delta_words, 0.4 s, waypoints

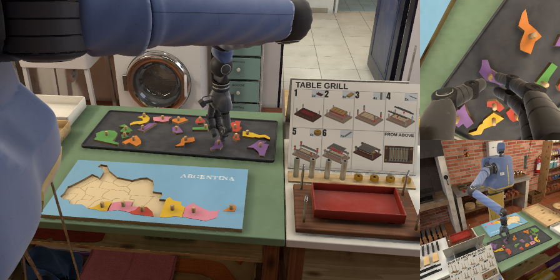R 22 809 1435, -2 100 3, -43 -3 90, 14, tips 0 -19 176, 15 18 178, -15 18 178. Base. Camera 1670, -1 50 86, 100 2 0

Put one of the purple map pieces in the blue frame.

R right 2 down 23 away 4 tipaway 1 cw 1 close 1t500500500i500500500m500500501 B500500500
